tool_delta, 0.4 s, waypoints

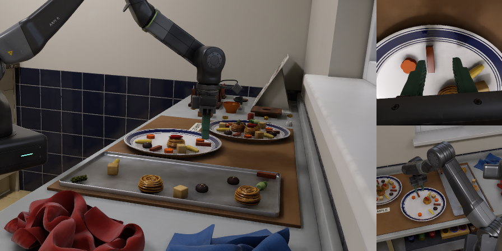R 68 300 1208, 0 100 0, 1 0 -100, 37. Base. Camera 356, 1 22 97, 100 -6 0

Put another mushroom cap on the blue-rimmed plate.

R530653479501500471500 B500500500
